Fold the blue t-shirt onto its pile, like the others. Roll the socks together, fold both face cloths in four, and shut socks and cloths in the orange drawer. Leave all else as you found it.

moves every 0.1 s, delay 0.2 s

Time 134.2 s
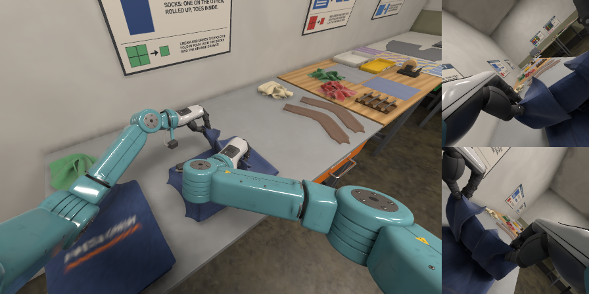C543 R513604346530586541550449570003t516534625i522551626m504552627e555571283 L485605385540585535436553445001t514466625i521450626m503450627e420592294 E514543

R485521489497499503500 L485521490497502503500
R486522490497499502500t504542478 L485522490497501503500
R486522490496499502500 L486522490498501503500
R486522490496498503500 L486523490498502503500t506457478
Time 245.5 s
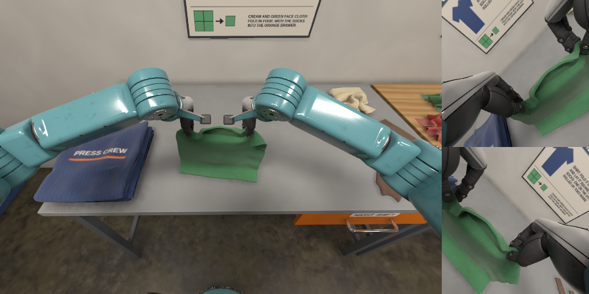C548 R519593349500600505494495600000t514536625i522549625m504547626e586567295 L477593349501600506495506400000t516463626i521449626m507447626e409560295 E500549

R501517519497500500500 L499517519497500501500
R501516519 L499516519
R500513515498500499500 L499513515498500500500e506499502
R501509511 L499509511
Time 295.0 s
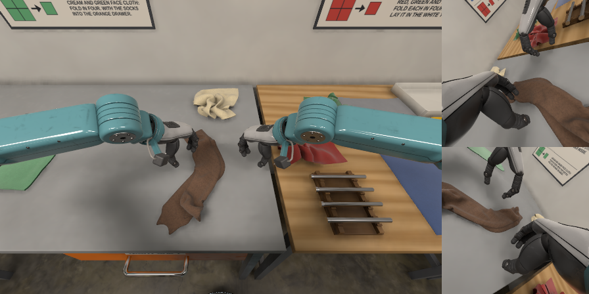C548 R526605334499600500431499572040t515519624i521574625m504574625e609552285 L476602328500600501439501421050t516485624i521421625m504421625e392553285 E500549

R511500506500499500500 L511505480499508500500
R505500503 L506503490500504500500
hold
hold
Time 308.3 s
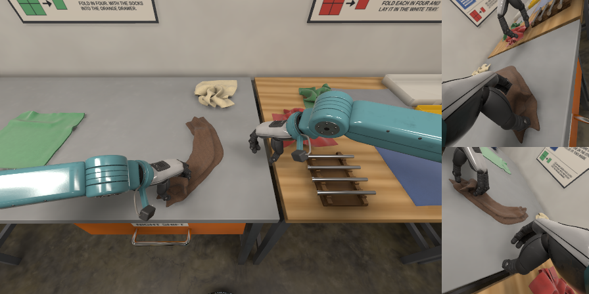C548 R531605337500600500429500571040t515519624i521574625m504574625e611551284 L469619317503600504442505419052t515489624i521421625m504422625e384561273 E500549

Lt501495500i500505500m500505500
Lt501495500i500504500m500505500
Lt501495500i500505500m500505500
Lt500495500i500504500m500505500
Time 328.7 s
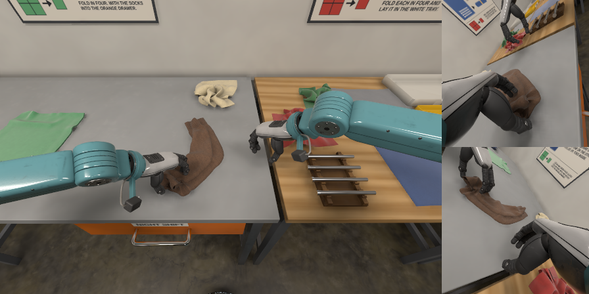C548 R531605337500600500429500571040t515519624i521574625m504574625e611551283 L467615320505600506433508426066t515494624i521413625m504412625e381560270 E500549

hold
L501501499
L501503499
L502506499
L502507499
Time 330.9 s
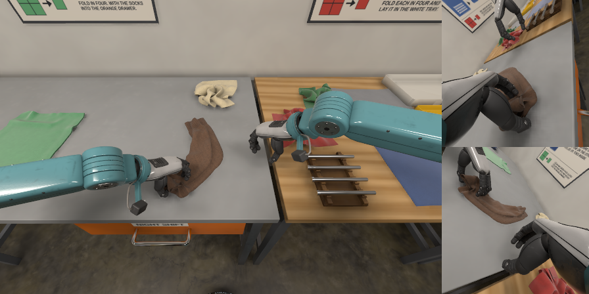C548 R531605337500600500429500571040t515519624i521574625m504574625e611551284 L468619319503600504433505426057t515490624i521420625m504418625e383562272 E500549

Li500505500m500505500
Lt501495500i500504500m500505500
Lt500495500i500504500m500505500
Li500504500m500505500
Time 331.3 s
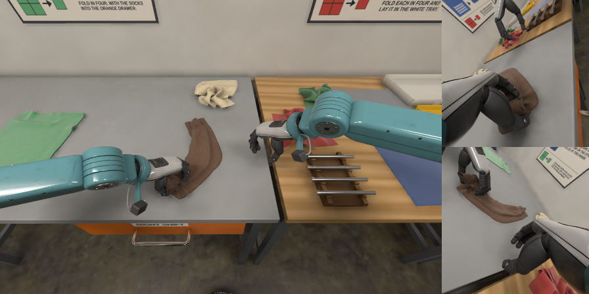C548 R531605337500600500429500571040t515519624i521574625m504574625e611551284 L468619319504600504433506426048t515486624i521424625m504423625e383562272 E500549

Lt500495500i500504500m500505500
Li500504500m500505500
Lt500496500i500504500m500505500
Lt500496500i500504500m500505500
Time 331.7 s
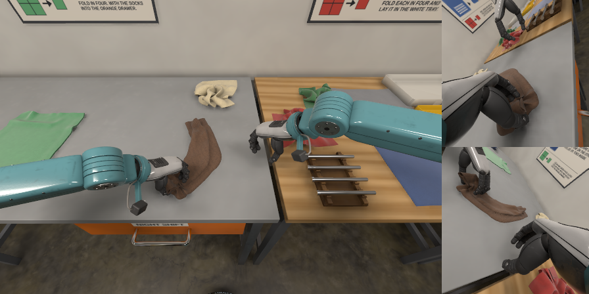C548 R531605337500600500429500571040t515519624i521574625m504574625e611551283 L468619320504600504433506426039t515483624i521429625m504429625e383562272 E500549

Lt500496500i500504500m500505500
Lt500496500i500504500m500505500
Lt500496500i500504500m500505500
Lt500496500i500504500m500505500
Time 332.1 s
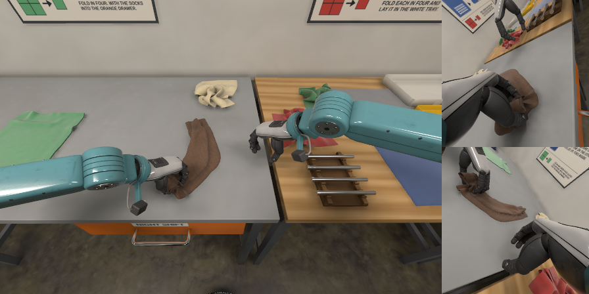C548 R531605337500600500429500571040t515519624i521574625m504574625e611551283 L468619320504600505433506426029t515478624i521434625m504435625e383562271 E500549

Lt500495500i500504500m500505500
Lt500495500i500505500m500505500
Lt500495500i500505500m500505500
Lt500495500i500505500m500505500
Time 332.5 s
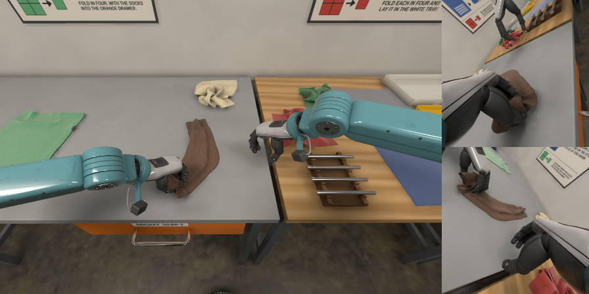C548 R531605337500600500429500571040t515519624i521574625m504574625e611551283 L468619320504600505433506426019t515473624i521438625m504440625e383562271 E500549

Lt500495500i500505500m500505500
Lt500495500i500506500m500505500
Lt500494500i500506500m500505500
Lt500493500i500507500m500506500
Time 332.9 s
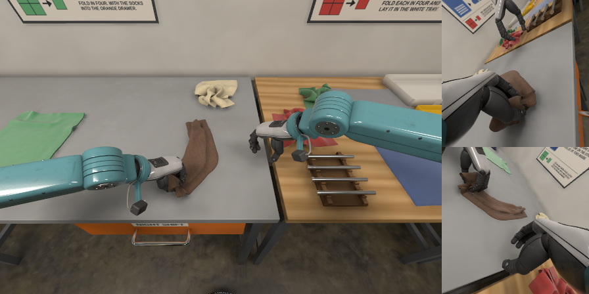C548 R531605337500600500429500571040t515519624i521574625m504574625e611551283 L468619320504600505433506426010t515469625i521443626m504445626e383562271 E500549

Lt500496499i500508498m500501499
Lt501488497i499508497m500504498
Lt503471490i498517493m501510495
Lt506458481i497523488m501515493
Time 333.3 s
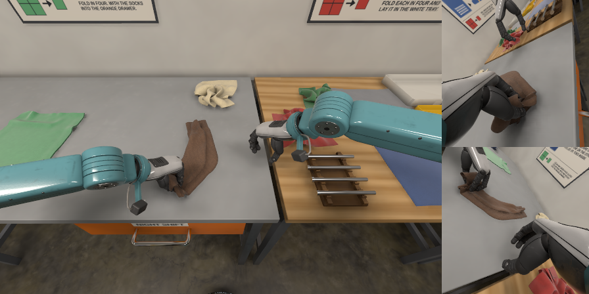C548 R531605337500600500429500571040t515519624i521574625m504574625e611551284 L468619320504600505433506426007t514469626i521448626m504447626e383562272 E500549

Lt507454477i497526486m501515492
Lm500515492
Li496526485m500515492
hold
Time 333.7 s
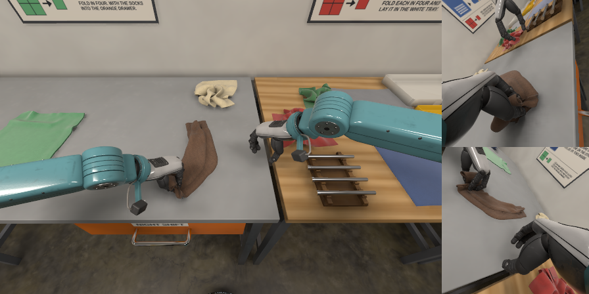C548 R531605337500600500429500571040t515519624i521574625m504574625e611551284 L468619320504600505433506426003t514468625i521450625m505449626e383562272 E500549

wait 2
L499500500498500501500
L500496500497500502500
L501491502496500504500
L503487503496500504500
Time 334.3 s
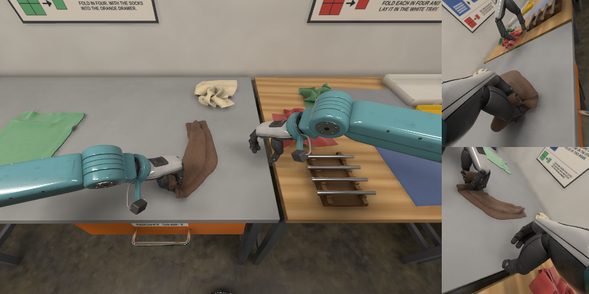C548 R531605337500600500429500571040t515519624i521574625m504574625e611551283 L468618319502600502433503426003t515467625i521450626m505449626e383561272 E500549

L504486504495500504500
L504487505495500505500
L505487506494499505500
L506488507493498506500
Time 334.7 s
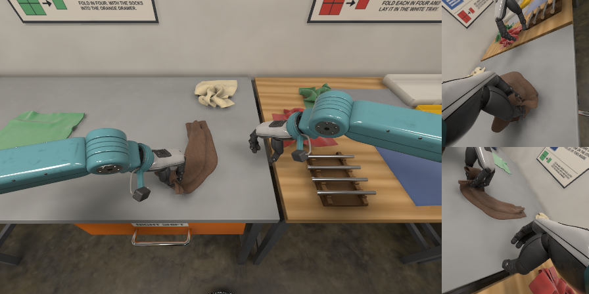C548 R531605337500600500429500571040t515519624i521574625m504574625e611551283 L469613321496600496433494426003t515467625i521450626m505449626e387558278 E500549

L507490509493498507500
L508491509493499507500
L507493507494499505500e516491516
L506495505496499503500e512492511
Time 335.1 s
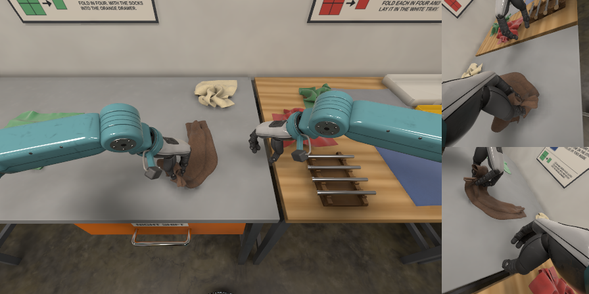C548 R531605337500600500429500571040t515519624i521574625m504574625e611551283 L471608324487598485436480425003t515468625i521450625m505449626e394555286 E500549

L503498503
L501499501
hold
hold
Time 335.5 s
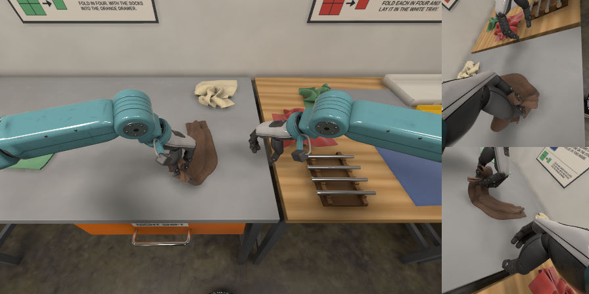C548 R531605337500600500429500571040t515519624i521574625m504574625e611551283 L473607325485597482438476426003t515468625i521450625m505449626e397553289 E500549

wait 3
L502500504498498502500
L505501508496495503500
L509501512494493504500
L509501514493492505500
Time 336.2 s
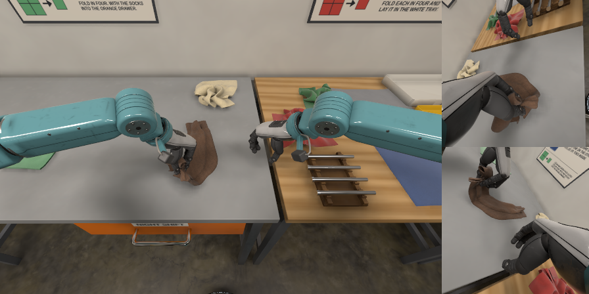C548 R531605337500600500429500571040t515519624i521574625m504574625e611551283 L474607327483596479441473424003t514468625i521450625m505449626e400553291 E500549

L509501515493491505500
L509502516493490505500
L508503516494491504500
L507505516495491503500
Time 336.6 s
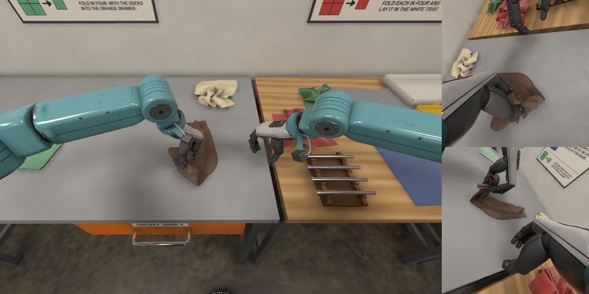C548 R531605337500600500429500571040t515519624i521574625m504574625e611551283 L477607332481593468451462421003t514468625i521451625m505449626e407552295 E500549

L506506516496491503500
L506508515496491502500
L505509514496492502500t507455477
L504510514496493502500
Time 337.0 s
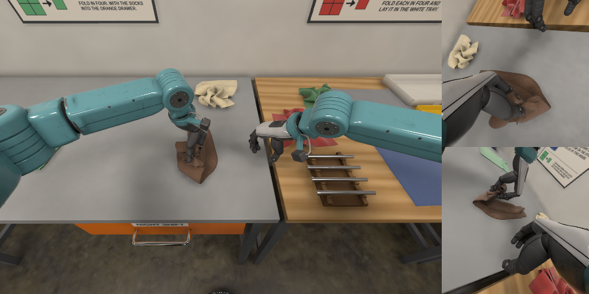C548 R531605337500600500429500571040t515519624i521574625m504574625e611551283 L480609338481589458464454419003t514468625i521451625m505449626e417552299 E500549

L503510514497494502500
L503511513498494501500
L502509510499496500500
L502507506499497500500
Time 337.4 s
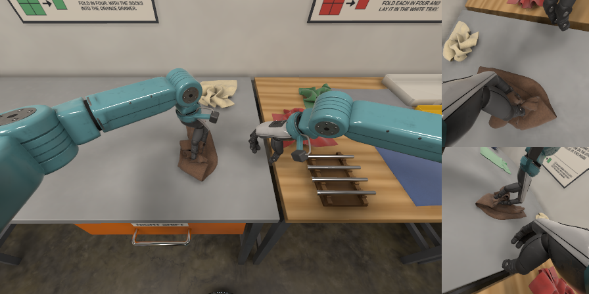C548 R531605337500600500429500571040t515519624i521574625m504574625e611551283 L482614344484585450475448418003t513468625i521451625m505449626e428554301 E500549

L501503503
L500501501
hold
hold
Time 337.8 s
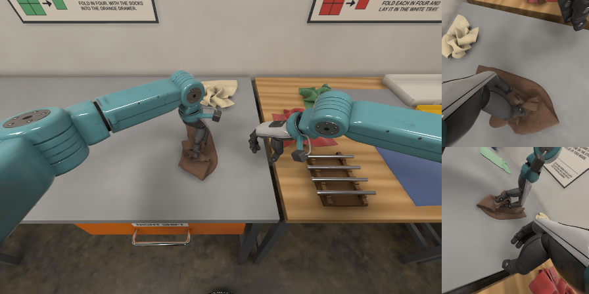C548 R531605337500600500429500571040t515519624i521574625m504574625e611551283 L482616346486585449477447418003t513468625i521451625m505449626e430555302 E500549

hold
L500500500507499499500
L499499499513498497500t505468486i498513493m500504496
L499499500515498496500t503499498i500484502m499481501
L500499501514498496500t502525499i500461501m499463500e479499495
L501500502512498496500t501534500i499462500
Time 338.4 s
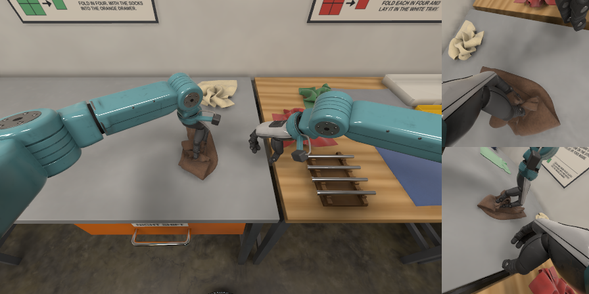C548 R531605337500600500429500571040t515519624i521574625m504574625e611551283 L482616346489591460477458412004t514467625i523450625m505447626e423555300 E500549

L501499503511498497500t500529500i498473498
L500500503509498498500t500512499i498488497m500492499
L500501503508498498500t500502499i498494498m500496499
L501500504507498498500i500499500
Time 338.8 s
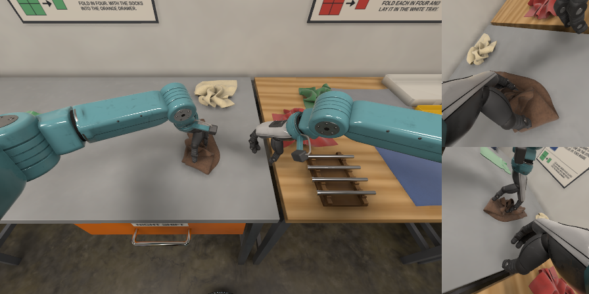C548 R531605337500600500429500571040t515519624i521574625m504574625e611551283 L483616348494597475478474406067t515495625i522412626m504413626e418555299 E500549

L500500504507498498500i500502501m500499500
L500500504506498499500
L500500503505498499500i500502500
L501500503505498499500
